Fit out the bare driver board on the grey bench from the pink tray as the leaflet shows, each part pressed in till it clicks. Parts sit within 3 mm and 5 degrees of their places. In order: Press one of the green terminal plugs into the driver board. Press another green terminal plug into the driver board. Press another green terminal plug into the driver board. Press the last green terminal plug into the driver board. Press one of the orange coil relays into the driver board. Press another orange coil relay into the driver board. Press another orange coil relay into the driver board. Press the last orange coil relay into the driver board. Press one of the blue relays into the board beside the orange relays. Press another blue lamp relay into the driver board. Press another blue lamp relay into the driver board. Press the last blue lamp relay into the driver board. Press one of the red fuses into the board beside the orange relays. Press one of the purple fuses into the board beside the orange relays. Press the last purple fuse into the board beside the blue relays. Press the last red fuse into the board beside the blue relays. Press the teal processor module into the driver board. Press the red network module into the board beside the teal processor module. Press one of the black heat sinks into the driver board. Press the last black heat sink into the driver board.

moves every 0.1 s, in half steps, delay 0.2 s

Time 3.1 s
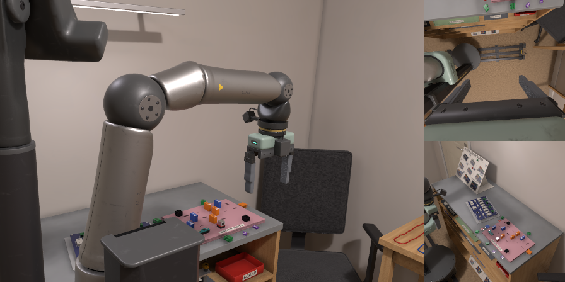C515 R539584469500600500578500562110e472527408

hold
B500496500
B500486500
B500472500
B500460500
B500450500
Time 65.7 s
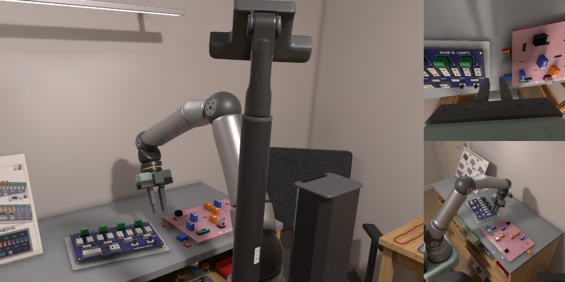C515 R473638545523591465583500556021e515544508

R616500542512492507500
R610500540512492507500
R599500538511494506500
R574504528506496505500
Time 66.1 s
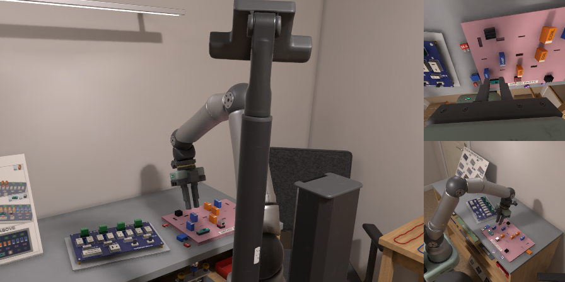C515 R499638555519595474580500560021e527538502

R545510517503498502500
R521520508
R506528502
R498524499
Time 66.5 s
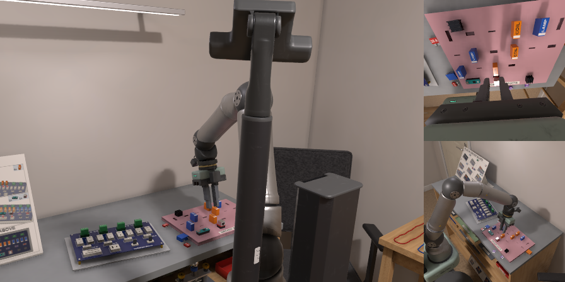C515 R510640559517596478579500562021e531537501

R498514499
R500506500502500501500
hold
hold
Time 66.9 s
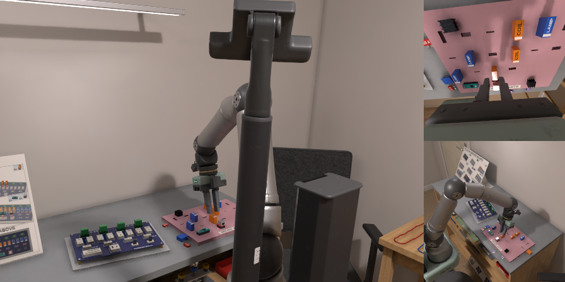C515 R510644559517596478579500562021e531538502

hold
hold
R499510502
R500520503501498498500
R500524503
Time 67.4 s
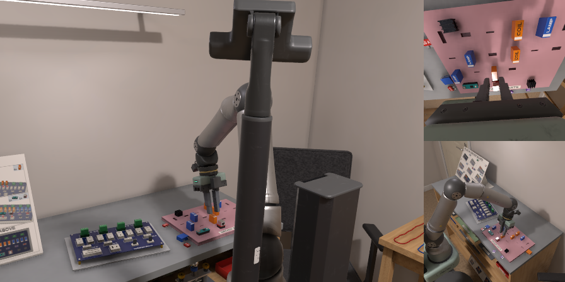C515 R510644559517596478579500562021e531538503

R500522500
R500518500
R500510500
R500506500
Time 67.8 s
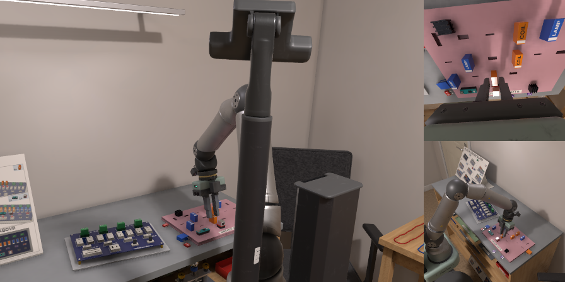C515 R510649559518596479578499562021e530540505

hold
hold
R500500500500500500479
hold
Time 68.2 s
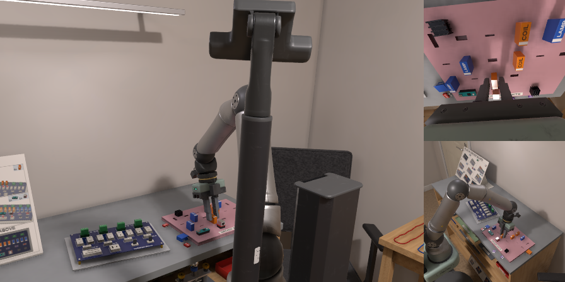C515 R510650559517596479578499562021e530540506

hold
hold
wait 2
R500486500
R500470500
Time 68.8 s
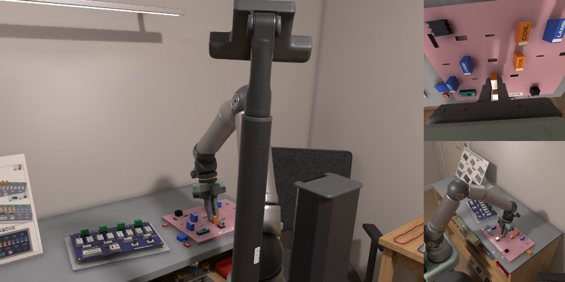C515 R510650559517596479578499562012e530540506

R497450498
R488432493498502499500e506484469
R463420482e501482463
R436416469500504500500
